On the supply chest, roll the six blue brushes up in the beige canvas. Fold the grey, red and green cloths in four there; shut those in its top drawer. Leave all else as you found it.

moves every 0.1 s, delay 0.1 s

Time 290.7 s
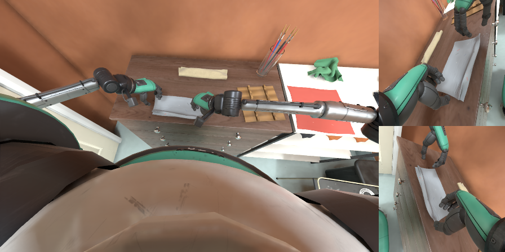C568 R509624313500600501438499578040t515520624i521574626m504574625r488575622l472577610e604554271 L456624332500600501424500435040t515481624i521426625m504426625r487425622l472423609e379552260 E509566

R495500501499487500500 L504500508500513500500
R495500501500486500500 L505500507500513500500
R494500501500486500500 L506500508500513500500
R494500502500487500500e494487511 L507500509500512500500
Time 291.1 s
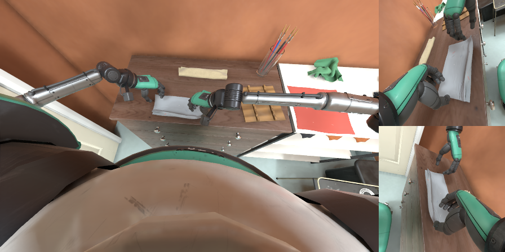C568 R507624314500600500423500564040t515520624i521574626m504574625r488575622l472577610e604549274 L458624336500600500413500451040t515481624i521426625m504426625r487425622l472423609e382556263 E509566

R493500502500487500500 L508500509500512500500
R492500502500486500500 L510500508500513500500
R491501502500486500500 L511500507500513499500
R490500502500486500500 L511500507501512499500
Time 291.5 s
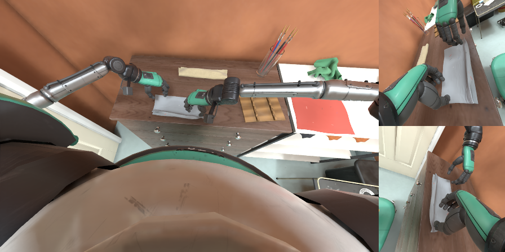C568 R504625315500600500411500546040t515520624i521574626m504574625r488575622l472577610e601544279 L462624339500600500405500468040t515481624i521426625m504426625r487425622l472423609e387561268 E509566

R489500502500487500500 L511501506501512500500
R488501503500487499500 L512501505500512500500
R487501503500487499500 L513501505500512500500
R486501503500488500500 L514501504500511500500
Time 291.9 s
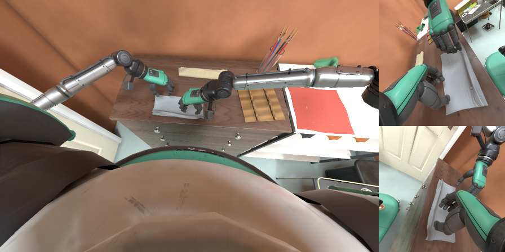C568 R499625316501600500404501527040t515520624i521574626m504574625r488575622l472577610e595540284 L467625342500600500401500486040t515481624i521426625m504426625r487425622l472423609e393566274 E509566

R486502503500489500500 L515502502500510500500
R483503503500492500500 L518503500500507500500
R481504504500494500500 L520504498500505500500
R480505504500495500500 L521505498500505500500
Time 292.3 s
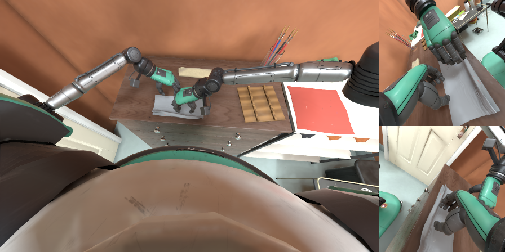C568 R492626317501600499401501513040t515520624i521574626m504574625r488575622l472577610e587541288 L474626343500600500400500499040t515481624i521426625m504426625r487425622l472423609e400569279 E509566

R481506503500496500500e481505507 L521505498500504500500
R484505503501497500500 L518504498501503500500
R487503503501498500500 L514504498501502500500
R493502501500499500500 L508502499500501500500
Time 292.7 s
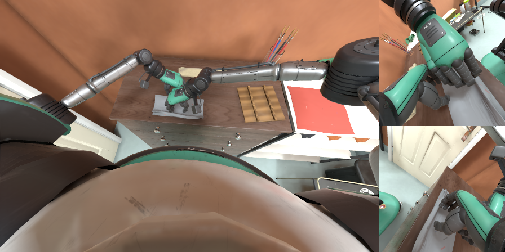C568 R484629318502600500400502507040t515520624i521574626m504574625r488575622l472577610e579544291 L482629342500600500400500505040t515481624i521426625m504426625r487425622l472423609e405572282 E509566

hold
R500499500
R500499500
R500500500 L500500499
R500503500 L500503499
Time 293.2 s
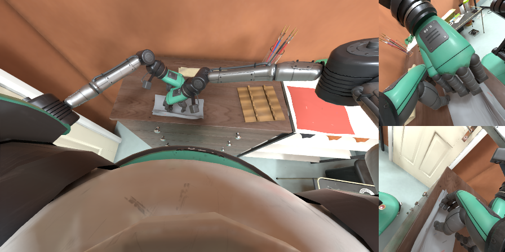C568 R483629319501600499400502507040t515520624i521574626m504574625r488575622l472577610e577545292 L484629342500600500400500506040t515481624i521426625m504426625r487425622l472423609e407572283 E509566

R500507500 L500506500
R500509500 L500508500
R500509500501499500500 L499509500
R500509500 L499510500
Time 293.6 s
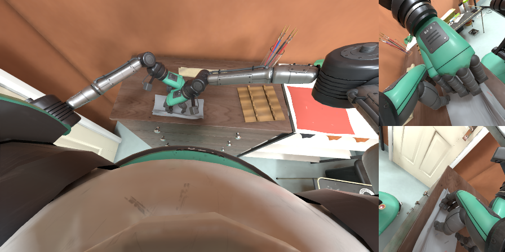C568 R483632319501600500400502506040t515520624i521574626m504574625r488575622l472577610e577546291 L484632342500600500400500506040t515481624i521426625m504426625r487425622l472423609e407573282 E509566

R500510500 L500509500
R500509500 L500508500
R500506500 L500506500
R500503499
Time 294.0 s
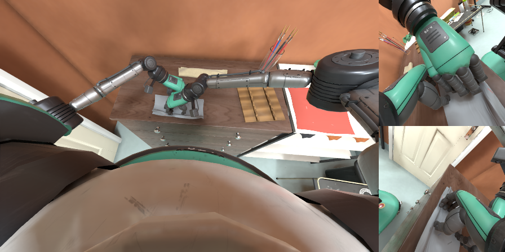C568 R483636319501600500400501506040t515520624i521574626m504574625r488575622l472577610e576549291 L483636342500600500400500506040t515481624i521426625m504426625r487425622l472423609e408574282 E509566

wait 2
L500500500
R500500500
R500501500 L500501500
R500503500 L500502500
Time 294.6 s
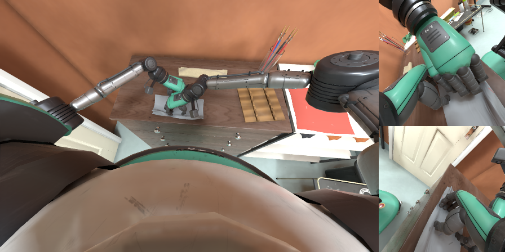C568 R483637319501600500400501506040t515520624i521574626m504574625r488575622l472577610e576549291 L483636342500600500400500506040t515481624i521426625m504426625r487425622l472423609e409574282 E509566

R500503500 L500503500
R500503500 L500504500
R501504500 L500504500m500499501
hold
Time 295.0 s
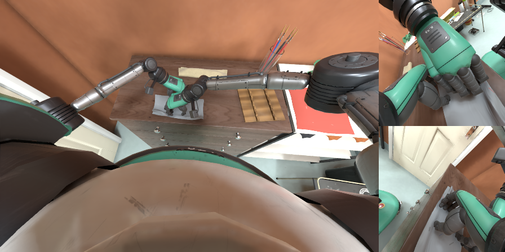C568 R483637319501600500400501506039t515520624i521574625m504574625r488575622l472577610e575550291 L484637342500600500400500506040t515481624i521426625m504427624r487425622l472423609e409575282 E509566

Ri501501500
Lm500498501
Lt499499501
Li500499501
Rm500501501
Lt499499500m500497501
Rt500502500i500499500m500498500r500497500l500499500 Lt499496500i500503500m500501501r500503500l500503500
Rt500505500i500496500m500495500r500495500l500496500 L499504500t500494500i500507500m500504501r500505500l500505500
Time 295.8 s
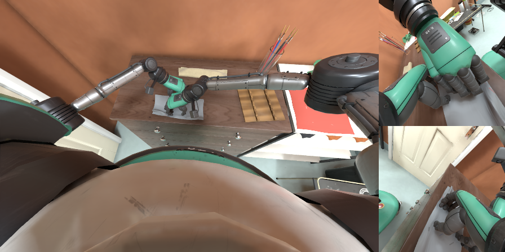C568 R483637319501600501400501506039t515520624i521574625m504574625r488574622l472577610e575550291 L484637342500600500400500506039t515481625i521426626m504427625r487426622l472424609e409575282 E509566

R501504500r500495500 Lm500505500r500505500l500505500
Rt500504500i500496500m500495500r500495500l500496500 L499503500t500493500i500507500m500505500r500505500l500505500
Rt500504500i500496500m500495500r500495500l500496500 Lt500493500i500507500m500505500r500505500l500505500
Rt500504500r500495500l500496500 Lt500493499i500507499m500505500r500505500l500505500
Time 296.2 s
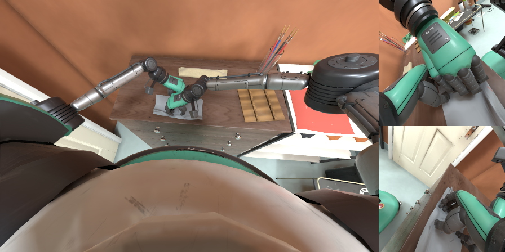C568 R483637319501600500400501506031t515523624i521570625m504569625r488568622l472572610e575550291 L484637342500600500400500506028t515476625i521434626m504432625r487432622l472430609e409575282 E509566

Rt500504500i500496500m500495500r500495500l500495500 L500504500t500493499i500508499m500505500r500506500l500505500
Rt500504500m500495500r500495500l500495500 Lt500494499i500507499m500505500r500506500l500505500
R501503500t500505500i500497500r500495500l500494500 Lm500505500r500506500l500505500
Rt500505500i500497500m500495500r500495500l500494500 Lt500496500i500505500m500505500r500506500l500505500
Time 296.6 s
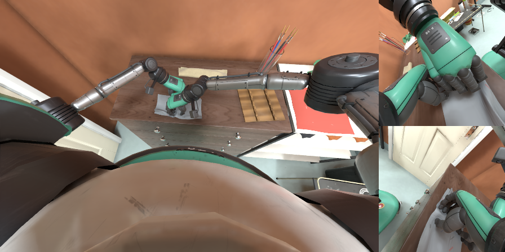C568 R483637319501600500400501506023t515527624i521566625m504563625r488562622l472566610e575550291 L484637342500600500400500506014t515469624i521442625m504438625r487439622l472436609e409575282 E509566

R501504500t500505500i500497500m500495500r500494500l500494500 Lt500496500i500505500m500505500r500506500l500505500
Rt500506499i500497500m500495500r500494500l500494500 Lt500495500i500505500m500505500r500506500l500505500
Rt500507499i500497500m500495500r500494500l501494500 Lt500494500i500507499m500505500r500506500l501505500
R500503500i500497501m500495500r500494499l501494500 L498504500t500493500i500507499m500505500r500506500l501506500
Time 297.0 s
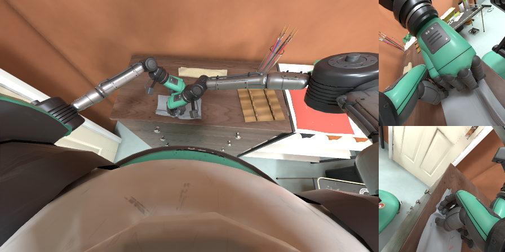C568 R483637319501600500400501506014t514531624i521562625m504558625r487555622l472558610e575550291 L484637342500600500400500506008t515467625i521446626m504443626r487447622l472443609e409575282 E509566

Rt501505500i500497501m500495500r500494499l500494499 L498504500t500498500i500506499m500503500r500505500l500505500
R501504500t501505500i500496500m500495500r500494499l500494499 Lt500493498i499503499m500503499l500506500
Rt501505500i501495500m500494500 L498504500t500487496i499506498m500504498
Rt501507500i501495500m500494500 Lt501484495i499507497m500505498
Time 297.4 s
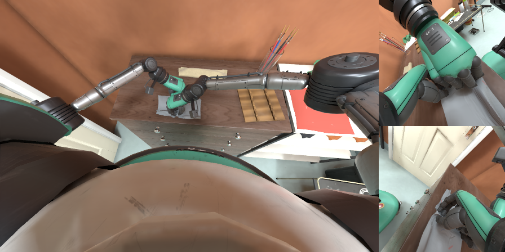C568 R483637319501600501400501506005t515535625i521557625m504552626r487548622l472550609e575550291 L484637342500600500400500506003t515465625i521449626m504446625r487452622l472451610e409575282 E509566

Rt500507499i500495500m500498499
Rt500503499i500494500m500500499 Lt501486496
R502504499i500494499
Rt501505499i500495499m500498499
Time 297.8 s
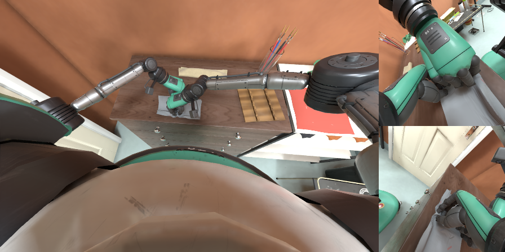C568 R483637319501600501400501506003t514534625i521553626m504552626r487548622l472549609e575550291 L484637342500600500400500506002t515464625i521448626m504446625r487453622l472451609e409575282 E509566

Rt501511498m500497499 L499504500
Rt502515496i499495497m500496498
Rt502517495i499493497m500495498
hold
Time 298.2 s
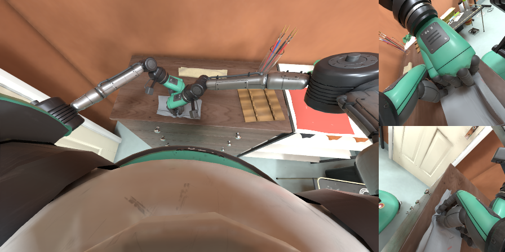C568 R483637319501600501400501506001t514536625i521552626m504552626r487548622l472549609e575550291 L484637342500600500400500506002t515464625i521448626m504446625r487453622l472451609e409575282 E509566

hold
hold
L500503500
hold
hold
L499504500
R501503500
hold
R501504500
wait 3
R501496500 L499496501
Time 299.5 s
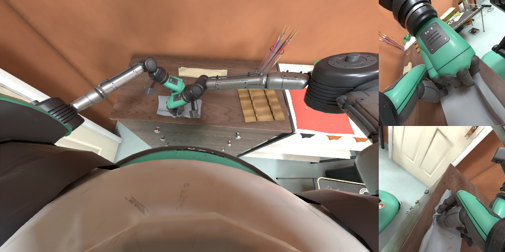C568 R483637319501600501400501506001t513536625i521552626m503552626r487548622l472549609e575550291 L484637342500600501400500506002t515464625i521448626m504446625r487453622l472451609e409575282 E509566

R501488499 L500487501
R501479500499500501500 L500478501
R500472499 L500472501500501500500
R500470499 L500470500
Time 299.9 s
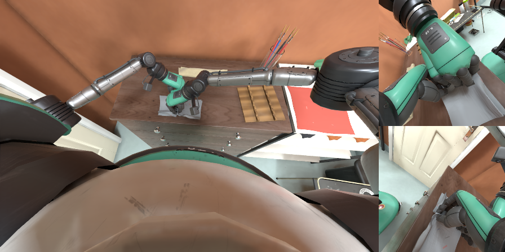C568 R483631319500600500400500506000t514537625i521552626m503552626r487548622l472549609e577548291 L484630342500600500400500506000t516462625i521448626m504447625r487453622l472451609e407573282 E509566

R499471499e506482503 L499470500
R499471499e505482503 L498471501
R499471499e504484502 L498471500499500500500
R498471499e504484501 L498470500
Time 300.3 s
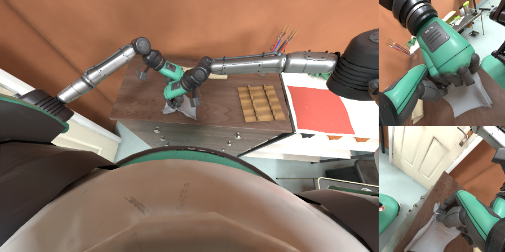C568 R483616318500600500400501506000t514537625i521552626m503552626r487548622l472549609e581538292 L483615342500600500400500506000t516462625i521447626m504447625r487453622l472451609e404569284 E509566

R498472498500501500500 L498471500
R496472498 L497472499500502500500
R495474498500502500500 L497473499
R495479498 L497479499500502500500
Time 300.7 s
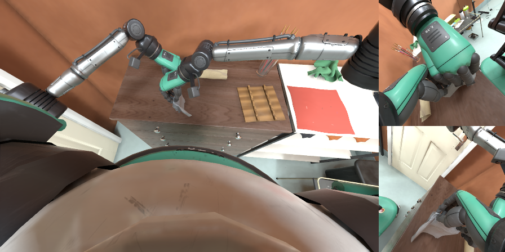C568 R481605318501600500400501507000t514537625i521552626m503552626r487548622l472549609e582534292 L482605341500600500400500508000t516462625i521447626m504447625r487453622l472451609e403566285 E509566

R496485498499502500500 L497485499
R498492499 L498491500500501500500
hold
hold
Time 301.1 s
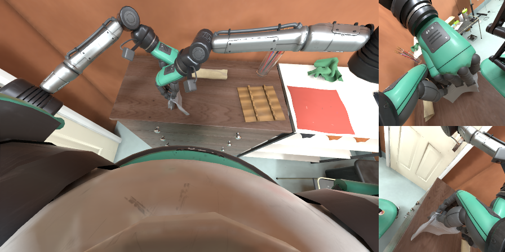C568 R480600318501600499400501509000t514537625i521552626m503552626r487548622l472549609e582530293 L482599341500600500400500509000t516462625i521447626m504447625r487453622l472451609e402564286 E509566

hold
R500500499
hold
hold
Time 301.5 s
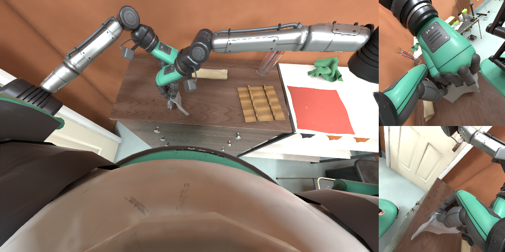C568 R480600318501600499400501509000t514537625i521552626m503552626r487548622l472549609e581530293 L482599341500600500400500509000t516462625i521447626m504448625r487453622l472451609e402564286 E509566

hold
hold
hold
hold
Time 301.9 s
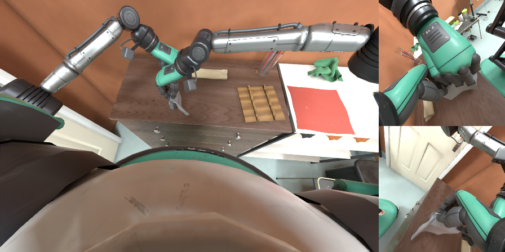C568 R480600318501600499400501509000t514537625i521552626m503552626r487548622l472549609e582530293 L482599341500600500400500509000t516462625i521447626m504448625r487453622l472451609e402564286 E509566

hold
hold
hold
hold
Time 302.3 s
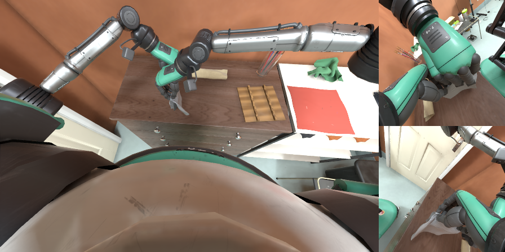C568 R480600318501600499400501509000t514537625i521552626m503552626r487548622l472549609e582530293 L482599341500600500400500509000t516462625i521447626m504448625r487453622l472451609e402564286 E509566

hold
hold
hold
hold
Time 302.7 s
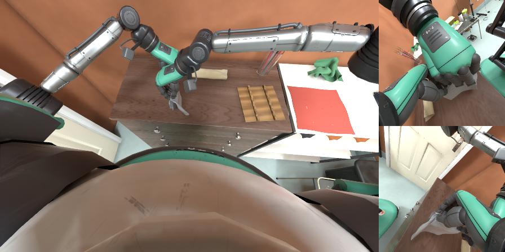C568 R480600318501600499400501509000t514537625i521552626m503552626r487548622l472549609e582530293 L482599341500600500400500509000t516462625i521447626m504448625r487453622l472451609e402564286 E509566

hold
B500503500
B500512500
B500523500
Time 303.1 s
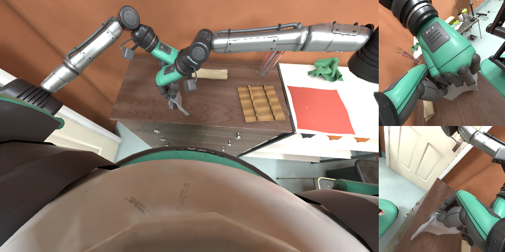C568 R480600318500600499400500509000t514537625i521552626m503552626r487548622l472549609e580530293 L481599341500600500400500509000t516462625i521447626m504448625r487453622l472451609e400564286 E509566

B500534500
B500543500
B500547501
B500546501
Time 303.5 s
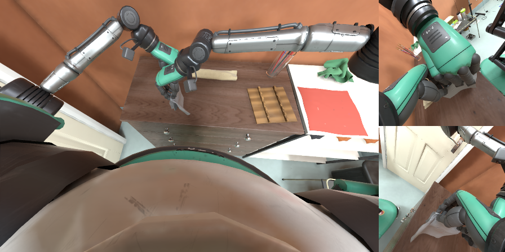C568 R480600318500600499400500509000t514537625i521552626m503552626r487548622l472549609e584530292 L482599341500600500400500510000t516462625i521447626m504448625r487453622l472451609e404564286 E509566

B500541500
B500534500
B500524500
B500512500
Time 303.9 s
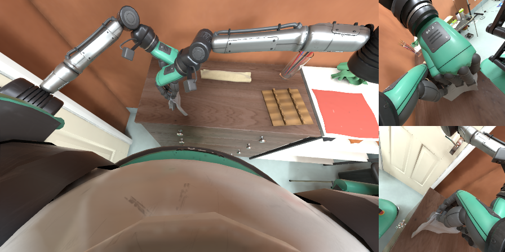C568 R480600318501600499400501509000t514537625i521552626m503552626r487549622l472549609e584530292 L482599341501600500400501509000t516462625i522447626m504448625r487453622l472451609e404564286 E509566

hold
hold
hold
hold
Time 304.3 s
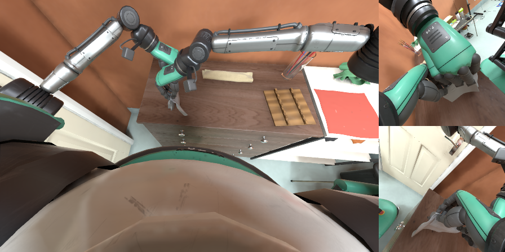C568 R480600318500600499400500509000t514537625i521552626m503552626r487549622l472549609e581530293 L481599341500600500400500509000t516462625i521447626m504448625r487453622l472451609e401564286 E509566

hold
hold
hold
hold
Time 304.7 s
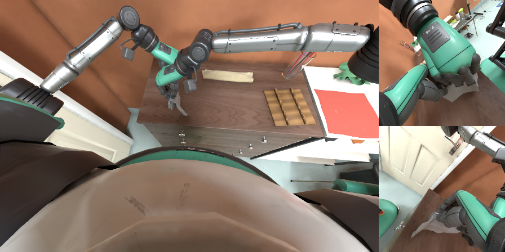C568 R480600318501600499400501509000t514537625i521552626m503552626r487549622l472549609e582530293 L482599341501600500400501509000t516462625i522447626m504448625r487453622l472451609e402564286 E509566

hold
hold
hold
hold
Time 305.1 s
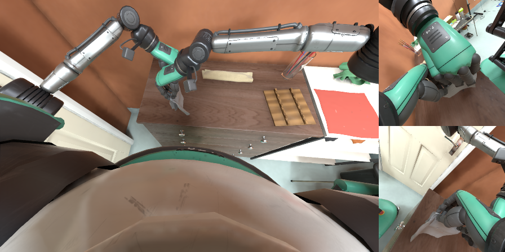C568 R480600318500600499400501509000t514537625i521552626m503552626r487549622l472549609e581530293 L482599341500600500400500509000t516462625i521447626m504448625r487453622l472451609e402564286 E509566

hold
hold
hold
hold
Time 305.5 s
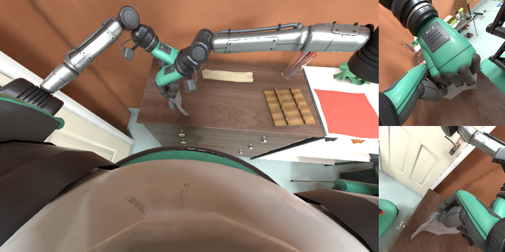C568 R480600318501600499400501509000t514537625i521552626m503552626r487549622l472549609e581530293 L482599341500600500400500509000t516462625i521447626m504448625r487453622l472451609e402564286 E509566

hold
hold
hold
hold
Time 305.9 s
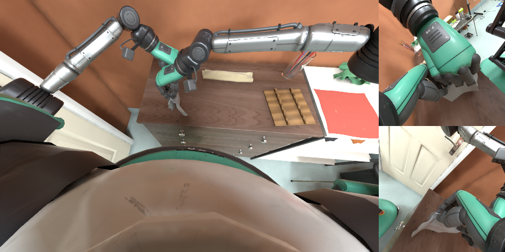C568 R480600318501600499400501509000t514537625i521552626m503552626r487549622l472549609e582530293 L482599341500600500400500509000t516462625i521447626m504448625r487453622l472451609e402564286 E509566

hold
hold
hold
hold
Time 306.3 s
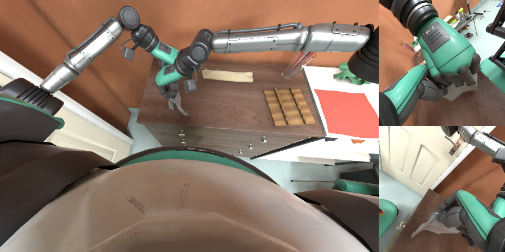C568 R480600318501600499400501509000t514537625i521552626m503552626r487549622l472549609e582530293 L482599341500600500400500509000t516462625i521447626m504448625r487453622l472451609e402564286 E509566

hold
hold
hold
hold
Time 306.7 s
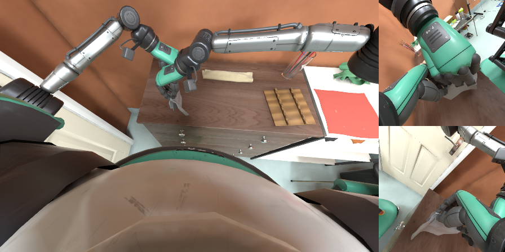C568 R480600318501600499400501509000t514537625i521552626m503552626r487549622l472549609e582530293 L482599341500600500400500509000t516462625i522447626m504448625r487453622l472451609e402564286 E509566

hold
hold
hold
hold
